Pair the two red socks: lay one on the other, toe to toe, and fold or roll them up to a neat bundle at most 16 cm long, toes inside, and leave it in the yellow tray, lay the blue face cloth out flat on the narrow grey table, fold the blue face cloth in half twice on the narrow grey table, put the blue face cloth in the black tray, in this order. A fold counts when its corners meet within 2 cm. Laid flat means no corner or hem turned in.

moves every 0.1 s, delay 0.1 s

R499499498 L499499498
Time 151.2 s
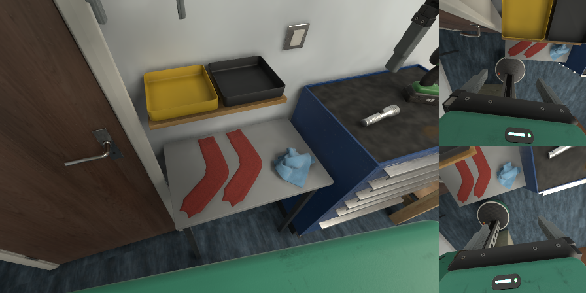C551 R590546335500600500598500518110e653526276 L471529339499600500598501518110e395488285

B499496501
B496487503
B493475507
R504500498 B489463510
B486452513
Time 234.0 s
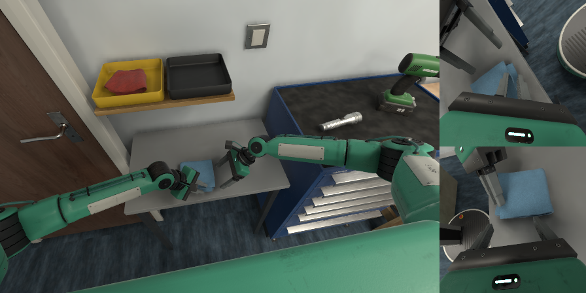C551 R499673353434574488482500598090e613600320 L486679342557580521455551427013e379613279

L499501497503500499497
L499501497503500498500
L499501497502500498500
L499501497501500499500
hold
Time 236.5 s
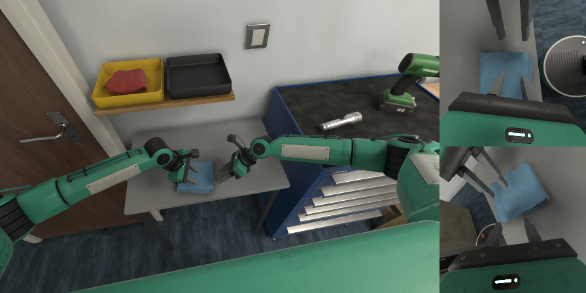C551 R499670351432572489523535591041e615597319 L478669350543589511491516402041e381609285

R492499490475530498494e498500501 L494498519492493500504
R492501491475529498500e497501502 L495498519493493500500
R492503492474529498497e496502502 L495498522493493499500
R493506493475529498500e495504502 L497499524493493498500
R495507495476528498500e495504501 L498500525494493497503
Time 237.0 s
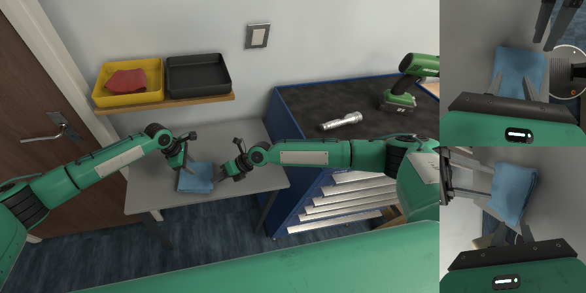C551 R495671346430571493563566541031e615597320 L475668361543590503504502400045e386607291

R496506496481522499500 L499501519496495497500
R497504497488515499500 L499499513497497498500
R498502498494508499500 L499499506
hold
L500499499
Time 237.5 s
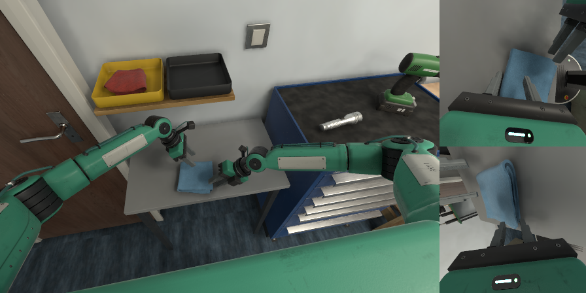C551 R493674345430571496571570504031e613598320 L475669369546589500510494401048e392607295

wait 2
R498500497
R496501495
R494503494
R493504496
R493505498
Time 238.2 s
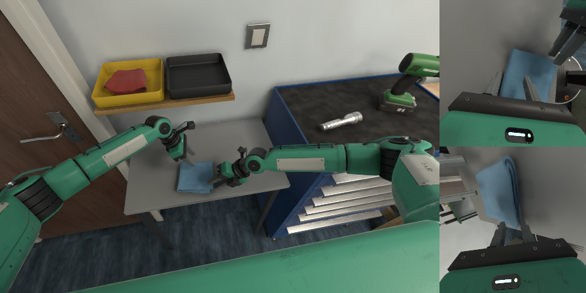C551 R492674344430571496571570504031e612599320 L475669369546589500510495401048e392607295

R493505499
R495504498
R497501498500500500497
R499496499
R500492499500500500492
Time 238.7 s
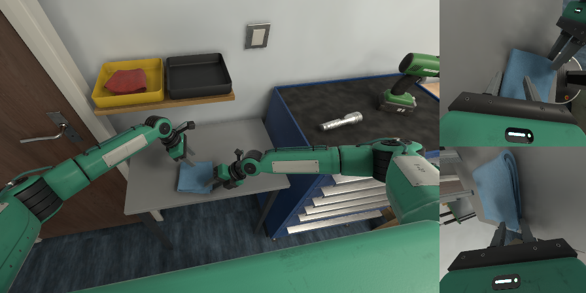C551 R489677344430571496571570504028e610601320 L475669369546589500510495401048e392607295

R501492499
R502495499500500500490
R503498499500500500489
R504501499500500500490
R504502499
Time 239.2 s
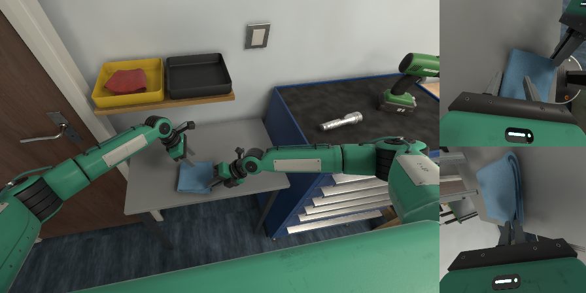C551 R490674344430571496571570504008e611600320 L475669369546589500510495401048e392607295

R503501499
hold
hold
hold
R499499498
R498498497
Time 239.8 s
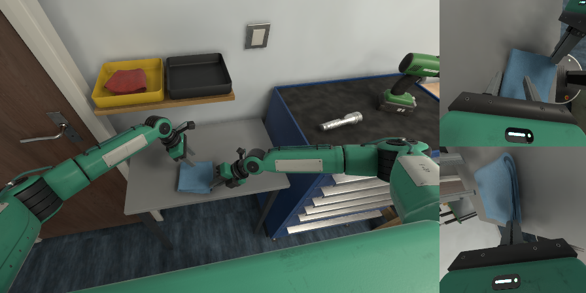C551 R491675344430571496571570504003e612600320 L475669369546589500510495401048e392607295

R497497496
R496497495
R496498495
R495500495
R495500496
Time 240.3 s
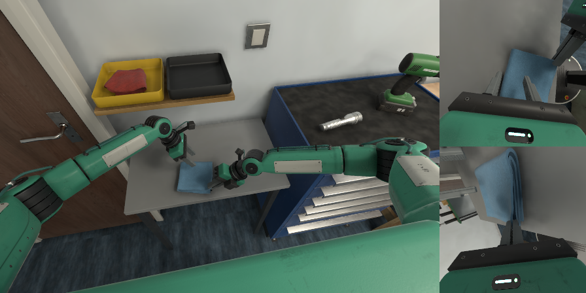C551 R490675342430571496571570504003e611600320 L475669369546589500510495401048e392607295

R496500497
hold
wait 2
R500500498
R499500497500500500510e497498503
R497498497500500500507
